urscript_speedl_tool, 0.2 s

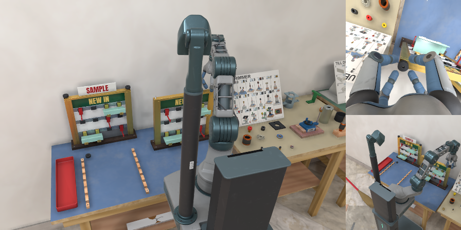R 233 749 1433, 1 100 0, -99 1 16, 44, tips 0 -32 157, 32 0 158, 0 31 157, -31 0 157. Base. Camera 1096, 1 55 83, 100 -2 0

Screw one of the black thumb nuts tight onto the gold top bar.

speedl(in_tool([-0.002, 0.001, 0.000, -0.01, -0.01, -2.07]), a=5)
rq_move(185)
set_thumb([0.000, 0.000, 0.000])
set_index([0.000, 0.000, 0.000])
set_middle([0.000, 0.000, 0.000])
set_ring([0.000, 0.000, 0.000])
set_base([0.000, 0.000, 0.00])
